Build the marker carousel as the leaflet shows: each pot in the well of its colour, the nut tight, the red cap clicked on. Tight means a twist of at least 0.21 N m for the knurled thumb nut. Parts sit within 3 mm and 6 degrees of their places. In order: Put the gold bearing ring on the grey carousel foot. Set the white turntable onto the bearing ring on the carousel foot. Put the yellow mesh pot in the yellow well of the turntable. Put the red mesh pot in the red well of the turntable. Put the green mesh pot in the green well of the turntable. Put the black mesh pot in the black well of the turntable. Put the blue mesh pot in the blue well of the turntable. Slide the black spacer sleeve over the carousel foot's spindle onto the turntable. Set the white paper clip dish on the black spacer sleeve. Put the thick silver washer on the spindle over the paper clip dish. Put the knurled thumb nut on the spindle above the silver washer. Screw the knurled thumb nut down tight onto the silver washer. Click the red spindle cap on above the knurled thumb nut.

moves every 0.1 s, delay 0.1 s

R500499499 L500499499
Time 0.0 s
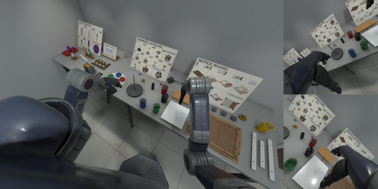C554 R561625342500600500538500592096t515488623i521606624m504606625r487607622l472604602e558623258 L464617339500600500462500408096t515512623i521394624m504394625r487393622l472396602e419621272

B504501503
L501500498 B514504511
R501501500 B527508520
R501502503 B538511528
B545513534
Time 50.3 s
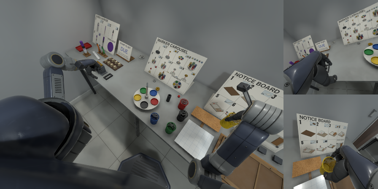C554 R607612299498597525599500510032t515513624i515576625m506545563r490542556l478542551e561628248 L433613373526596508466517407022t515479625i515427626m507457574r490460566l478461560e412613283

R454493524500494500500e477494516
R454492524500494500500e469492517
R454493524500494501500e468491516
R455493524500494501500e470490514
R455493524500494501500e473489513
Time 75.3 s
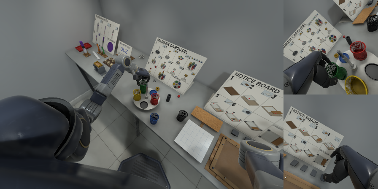C554 R672614265495596526566483573041t515508624i515585625m506544574r490540566l479539560e600604260 L504638377501600500409501458031t514486624i515424626m507455563r490457556l478458551e439614309

L500510499
L499508499
L499505499t502485498i502515497r500499500
L499502499
hold
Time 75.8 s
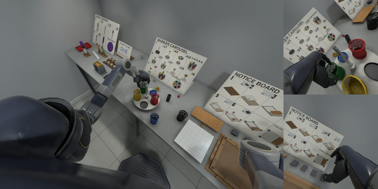C554 R672614265495596526566483573041t515508624i515585625m506544574r490540566l479539560e600604260 L505643377501600499409501457031t514486624i515424626m507455562r490457556l478458551e439615307

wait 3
L499501499
hold
hold
L499500500t501488499i500511498
L499499500t500496500i500504500
Lt500501500i500499500
L499496499t500502500i501498500
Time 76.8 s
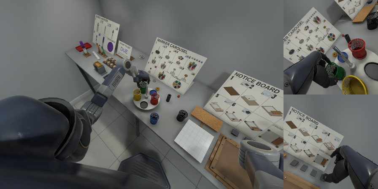C554 R673614265495596526566483573041t515508624i515585625m506544574r490540566l479539560e600604260 L505643377501600499409501458032t515486624i515423625m507455563r490457556l478458551e439615307

L500487499t500503500i501497500
L503476499t500504500i500496500
L517469497501498500500t500505500i499494500m500501505r500502503l501502503
L533469496500496500500t500502500m500502507r500501503l501503504
L545481494500495500500i500497500m500501508r500502506l500501504e519487519
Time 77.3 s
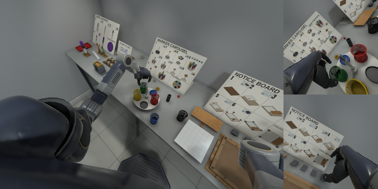C554 R673614265495596526566483573041t515508624i515585625m506544574r490540566l479539560e601604260 L508635377501600500410501456040t514491625i515418626m507455564r490457557l478458551e440612311

L551494491500494500500m500500506r500501503l500501502e523491514
L551501483500493500500m500500504l500500502e525497508
L548502475501492500500m500500503r500500502
L542502466501492500500l501500502
L537503459500493499500r500500502
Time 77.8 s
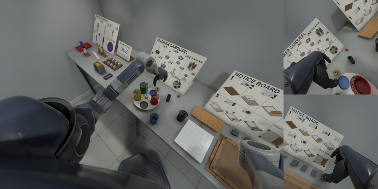C554 R672614265495596526566483573041t515508624i515585625m506544574r490540566l479539560e600604259 L532630371500600499415500447041t514492624i515415626m507457573r490459561l478460556e452609317

L532503455500493500500r500500502l501500502
L529503454500493500500r500500502l500500502
L529503453501493500500r500500502
L529504452500493500500e522503494
L528505453500492500500r500501501e524500495
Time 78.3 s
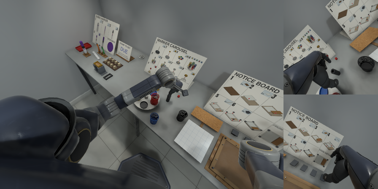C554 R672614265495596526566483573041t515508624i515585625m506544574r490540566l479539560e600604260 L553632346500600500424501435041t514492625i515415626m507456574r490459565l478461559e463614312

L527507455500493500500e526500494
L522511463500495500500
L514514475500496500500
L506514487
L501511496
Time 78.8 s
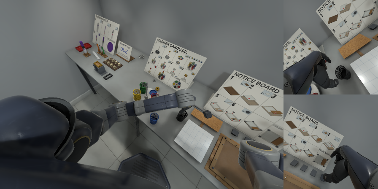C554 R672614265495596526566483573041t515508624i515585625m506544574r490540566l479539560e600604260 L566638326500600501432500427041t514492625i515415626m507456574r490460566l478461559e474615308

L499507500
hold
hold
hold
hold
hold
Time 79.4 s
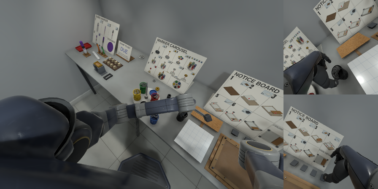C554 R672614265495596526566483573041t515508624i515585625m506544574r490540566l479539560e600604260 L567641325500600500432500427041t514492625i515415626m507456574r490460566l478461559e474616307

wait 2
L498505500
L498512499
L498520499
L499523499
L499518500500499500500
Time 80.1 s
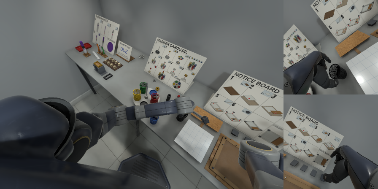C554 R672614265495596526566483573041t515508624i515585625m506544574r490540566l479539560e600604260 L567646324500600500432500427041t514492625i515415626m507456574r490460566l478461559e473618305

L499511499
hold
hold
L498499500
hold
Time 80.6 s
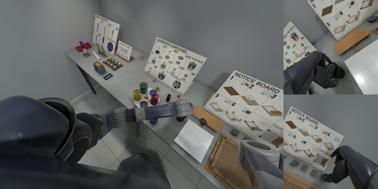C554 R672614265495596526566483573041t515508624i515585625m506544574r490540566l479539560e600604260 L567652324500600500433500426041t514492625i515415626m507456574r490460566l478461559e472619303

Lt501497500i500504500
Lt501496500
Li500505500
Lt500496500i500505500
Li500505500
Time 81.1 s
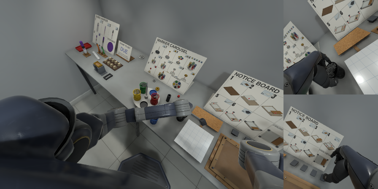C554 R672614265495596526566483573041t515508624i515585625m506544574r490540566l479539560e600604260 L567652325500600500433500426035t515488625i515420626m507456574r490460566l478461559e472619303

Lt500501500i499500500
Lt500496500i500505500r500500499
Lt501490499i501510499m500500497r500500497l501500498
L499497499t501485498i502514498
L499486499m500500497r500500497l501499497
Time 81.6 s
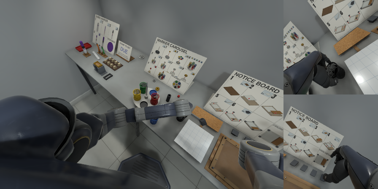C554 R672614265495596526566483573041t515508624i515585625m506544574r490540566l479539560e600604260 L567652324500600500433500426032t515487624i515422626m507456573r490460564l479461558e472619303

L498473500t500484498i501516497m500500497r500500497e505491511
L494460502t501484498m500500497r500500497l500500498e505488515
L487452504m500500497r500500497l500500498e503488515
L475454508499499500500m500500497r500500497l500500498e495492512
L463463512499498500500e485496508
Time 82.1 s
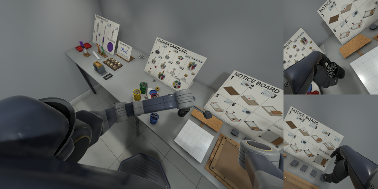C554 R672614265495596526566483573041t515508624i515585625m506544574r490540566l479539560e600604260 L563633326500600501433501426031t515486624i515423625m507456568r490460560l479460554e473615308

L454474516500497500500m500500497r500499498l500499498e476502503
L449482517500497500500
L448487517500497501500
L448489517499497501500m500499498r500499499l500499498
L447489518499497500500
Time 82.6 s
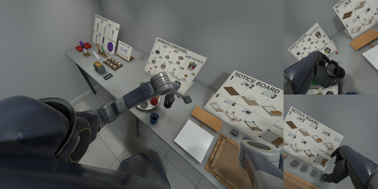C554 R672614265495596526566483573041t515508624i515585625m506544574r490540566l479539560e600604260 L538621334501600500437501422031t515486624i514423625m507456564r490459558l478459552e460617308

L447490518500497500500e471505490
L447493518500497501500t500484498r499499499
L449500517500497501500
L459518514
L471534509500498500500
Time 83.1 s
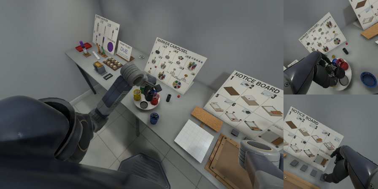C554 R673614265495596526566483573041t515508624i515585625m506544574r490540566l479539560e600604260 L511619344501600500441500419032t515486624i514423625m507455563r490458556l478458551e446621300

L484538504
L495534501
L499524500
L499514499
L499507499
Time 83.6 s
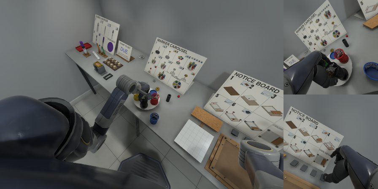C554 R673614265495596526566483573041t515508624i515585625m506544574r490540566l479539560e600604260 L505636346501600500442500418032t514486624i514423625m507455563r490458556l478458551e445630280

hold
hold
hold
L499505499
L499510498
L499511498
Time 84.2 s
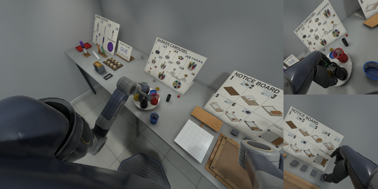C554 R673614265495596526566483573041t515508624i515585625m506544574r490540566l479539560e600604260 L505638346500600500442500418032t514486624i514423625m507455563r490458556l478458551e446630277

L499509499
L499508500
L499505500
L499502499
L499500499501500500500
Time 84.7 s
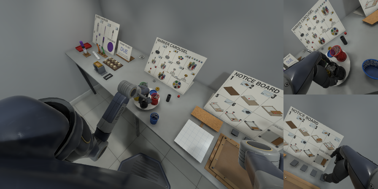C554 R673614265495596526566483573041t515508624i515585625m506544574r490540566l479539560e600604260 L505643346500600500442500418032t514486624i514423625m507455563r490458556l478458551e448631273

hold
hold
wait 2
L498500500
L498501500
hold
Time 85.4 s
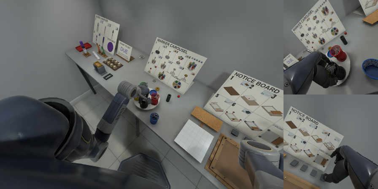C554 R673614265495596526566483573041t515508624i515585625m506544574r490540566l479539560e600604260 L505643346500600500442501418032t514486624i514423625m507455563r490458556l478458551e448631272

hold
L499500499t501488499i502511499r500499500
L499499499t500496500i500504500
L499498499t500501500i500499500r500501500
L499496500t500502500i500498500r500501500
L499489499t500503500i500497500e492497514
L500480497499501499500t500504500i500496500e490495521
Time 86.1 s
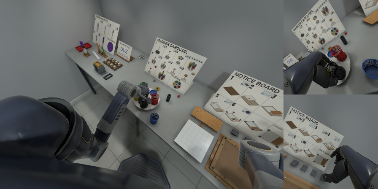C554 R673614265495596526566483573041t515508624i515585625m506544574r490540566l479539560e600604260 L505643346500600500442500418035t514488624i515421626m507455563r490458556l478458551e448631272

L505474489497503497500t500505500i500494500m500501505r500500503l500502504e493494522
L512472479496506495500t500502500i500496500m500502507r500501504l501503504e496494519
L518483469494509494500t501500500m500502507r500501507l500501504
L521496463493511492500m500500506l500500502
L522506461492511492500r500500504l500500502
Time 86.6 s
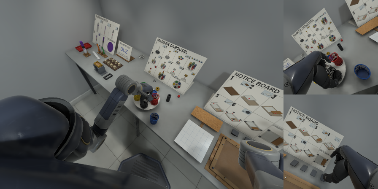C554 R673614265495596526566483573041t515508624i515585625m506544574r490540566l479539560e600604260 L510631337506600494436500423041t514492624i515415626m507457569r490459561l478460554e445629280

L520511463492510492500m500499503
L516515472494508494500r500500502l501500502
L510518482496505496500
L504516491498503498500l500500502
L500511497
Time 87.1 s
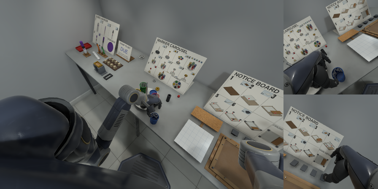C554 R673614265495596526566483573041t515508624i515585625m506544574r490540566l479539560e600604260 L521638320516597481424500435041t515492624i515415626m507457574r490460566l479460557e452632265

L498505500l500500501
L498502500l501500501
hold
hold
hold
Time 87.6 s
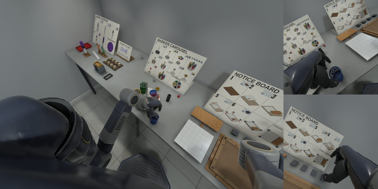C554 R673614265495596526566483573041t515508624i515585625m506544574r490540566l479539560e600604260 L521641320517597480423500436041t515492624i515415626m507456574r490460566l479460559e454633261

L499506499l500501500
L499513499
L499520500
L498524500
L498519499
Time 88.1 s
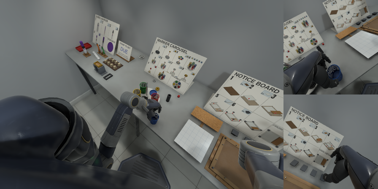C554 R673614265495596526566483573041t515508624i515585625m506544574r490540566l479539560e600604260 L521648320517597480423500436041t515492624i515415626m507456574r490460566l479461559e457632256

L499511499
hold
L498501500
hold
hold
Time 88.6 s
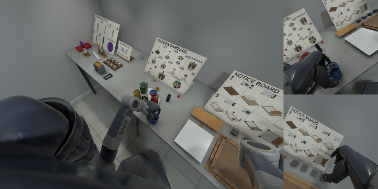C554 R672614265495596526566483573041t515508624i515585625m506544574r490540566l479539560e600604260 L521652320517597480423500436041t515492624i515415626m507456574r490460566l479461559e459632251

Lt500497500i501503500
Lt500496500i501504500
Lt500496500i500504500
Lt500496500i500505500
Lt500497500i500505500
Lt500497500i500505500
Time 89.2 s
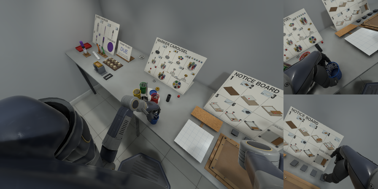C554 R673614265495596526566483573041t515508624i515585625m506544574r490540566l479539560e600604260 L521652320517597480423500436034t515487625i515420626m507456574r490460566l479461559e459632251

Lt500496500
Lt501490499i501509499m500500497r500500497l500499498
L499498499t501485498i501514498l501500497
L499487499t501486498m500500497r500500497l501499497
L499474500t501484498i502516497m500500497r500500497l501499498
L499461500t501485498m500500497l501499498
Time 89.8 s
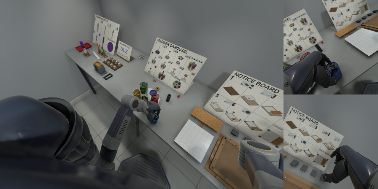C554 R672614265495596526566483573041t515508624i515585625m506544574r490540566l479539560e600604260 L521650320517597480423500436031t515485624i515422626m507456571r490460563l479461557e458632252

L499453501m500500497r500500497l500500498e469498561
L499450508m500500497l500500498e468490577
L498454517499501500500m500500497r500499497l500500498e476480580
L501462529499503500500e487474571
L502472540500503500500m500500497r500499498l500499498e494473558
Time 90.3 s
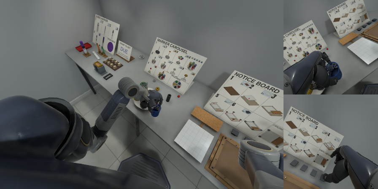C554 R673614265495596526566483573041t515508624i515585625m506544574r490540566l479539560e600604260 L521626324516597480423500436031t515486624i516423625m507456566r490460559l479460553e445628285

R499500499 L502481547500503499500
L501489550500504499500i501515498m500499498r500499498
L500493552500504499500
L500496552500503500500
L501501551501503500500
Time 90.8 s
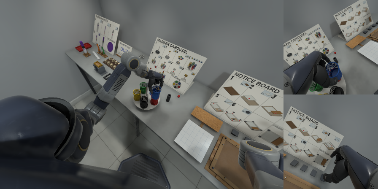C554 R672614265495596526566483573041t515508624i515585625m506544574r490540566l479539560e600604260 L522617346514597478419499441031t515486624i516422625m507456563r490458557l478459551e444615309

L501509548501503499500
L500525537501502499500
L499538524501501500500e502502499
L499540510501501500500
L498534502
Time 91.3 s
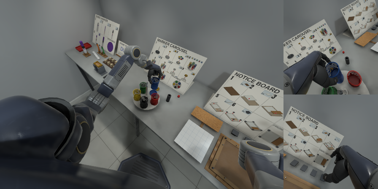C554 R672614265495596526566483573041t515508624i515585625m506544574r490540566l479539560e600604259 L523626371513596477416499446031t515486624i516422626m507455563r490458556l478459551e447608317

L498524499
L498515499
L499507499
hold
L499500499
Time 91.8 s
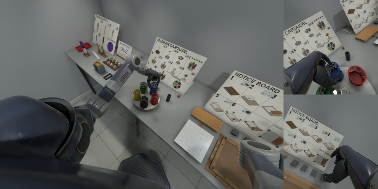C554 R672614265495596526566483573041t515508624i515585625m506544574r490540566l479539560e600604260 L523637372514597478416500446031t515486624i516422626m507455563r490458556l478459551e447612314

hold
hold
L499505498
L499510498
L499511499
L499510499
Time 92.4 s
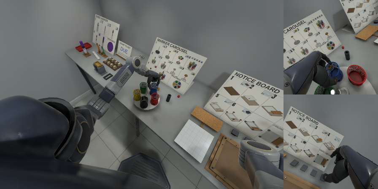C554 R672614265495596526566483573041t515508624i515585625m506544574r490540566l479539560e600604260 L523639372514597478416500446031t515486624i516422626m507455563r490458556l478459551e447613312

L499508499t503484498r499499499l500499500
L499505499
hold
hold
R489501507t500504500i500496500 Lt501488498i501512498
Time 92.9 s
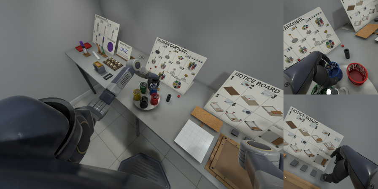C554 R672614265495596526566483573041t515508624i515585625m506544574r490540566l479539560e600604260 L523644372514597478416500446031t516485624i516422626m507455563r489457556l478458551e447614311

R478503516500500501500t500512500i500488500 L499499499t500496500i500504500
R468504525500500502500i500488500e471511515 L499498500t500501500i500499500
R460505531501500503500t500501500i500499500 L499496500t500502500i500498500
R457506533501500503500t501504499i501495499m500500499r500500499l500501499 L499487500t500503500i500497500
R457507533500500503500t500501500i500497500m500499500r500501500l500501500 L498476499t500504500i500496500
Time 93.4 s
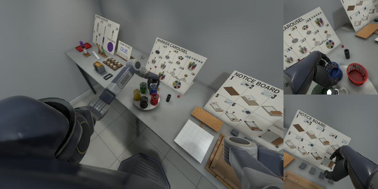C554 R662616273493596527566484573026t515518624i515574626m506544574r490540566l479539560e588610265 L523643372513597478416500446034t516487625i515421626m507455563r489457556l478458551e447613312

R458507532500499503500t500503500 L498462499t500505500i500495500m500501505r500502504l501502503
R458507532500499503500m500500501e459513502 L497452499500499500500t500503500m500502507r500501504l500501503e496483517
R458507533501500503500t500507499i500493499m500501499r500500498l501500499 L491449498500497499500m500501508r500502507l500501504
R458507533501500503500t500502500i500497500m500501500r500499500l501500500 L480453498501495499500m500500506
R457506533500500504500t500506499i501493499m500500499r500500499l500500499 L466465497502491498500t499500500m500499504r500500504l501502504
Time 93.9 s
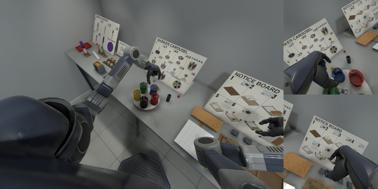C554 R636620294488595527567487573021t515521624i515571625m506543574r490541566l479540559e565618265 L521622372515597479417500444041t516492625i515415626m507457570r490459560l478459554e445607317

R457506532500500504500t500498500i500503500m500500501r500500501l500500501 L455478495503487497500r500500502
R458507532501499503500e469507486 L448491495503485497500r500500502l501501503
R458507533501499503500e471505486 L447498495503485498500m500500501
R458507533500500503500t500499501e475505486 L447501495504485499500r500500501
R459507533500500503500e479505487 L447501495504484499500
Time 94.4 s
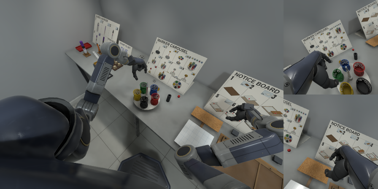C554 R616624310483595528567491574020t515522624i515571625m506544574r490540566l479539560e548623258 L501612371522597488430507428042t515492624i515415626m507456574r490460565l479461559e435613307

R459507533501500503500e482503489 L447501495504484499500
R459507532501500503500e483501491 L449501495504485499500
R459507532500500503500e484499494 L457501495503488499500
R459507533500500503500e485497497 L467501496503490500500
R459507533501500503500e485496500 L478500497502493501500
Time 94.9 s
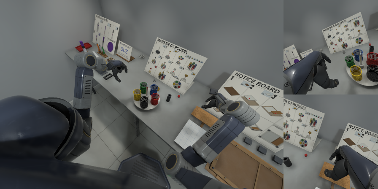C554 R590628331477593528568495573021t515522625i515571625m506544574r490540566l479539560e538624252 L470613369527596503456515412042t515492625i515415626m507456574r490460566l479461559e431621291

R459507532501500503500 L487500498501496501500
R458507532 L494499499
R458507532501500502500 L499499499500500500500
R459508532501500503500
R461510531500500503500
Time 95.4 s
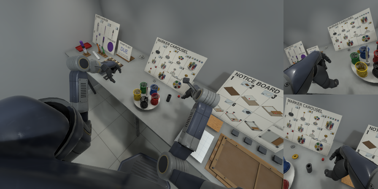C554 R567632349473592528568497573021t515522625i515571625m506544574r490540566l479539560e530621253 L463613369526596507462517409042t515492625i515415626m507456574r490460566l479461559e431623288

R469514524500500503500
R479516516e493496502
R490515507e496499499 L501499498
R498511501
R501507498
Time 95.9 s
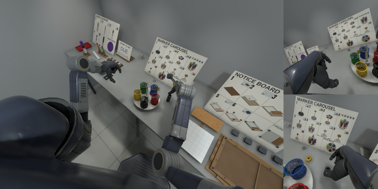C554 R552639361469591528568500573021t515522625i515571625m506544574r490540566l479539560e526618256 L463613368526596507462517409042t515492624i515415626m507456574r490460566l479461559e431623288

hold
hold
hold
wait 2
R503499498 L502499498
R503500497 L502498498
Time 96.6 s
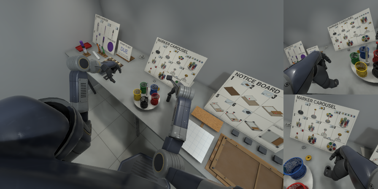C554 R552642361469591528568500573021t515522625i515571625m506544574r490540566l479539560e527619255 L463613368526596507462517409042t515492624i515415626m507456574r490460566l479461559e431623288

R502500498
L501499498
hold
hold
R500504498
R500510498
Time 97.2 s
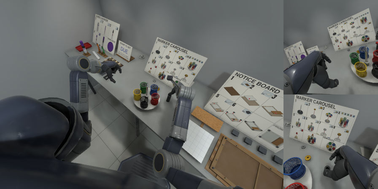C554 R553642360469591529568500573021t515522625i515571625m506544574r490540566l479539560e527619255 L464613368526596507462517409042t515492625i515415626m507456574r490460566l479461559e431623288

R500518498
R499523498501499500500
R499521498
R500513498
R500506498
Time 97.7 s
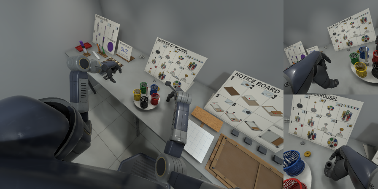C554 R552652360469591529567500574021t515522625i515571625m506544574r490540566l479539560e529621252 L464613368526596507462517409042t515492625i515415626m507456574r490460566l479461559e431623288

hold
hold
Rt500503500i500499500
Rt500506500i500496500
Rt500506500
Rt500505500i500496500
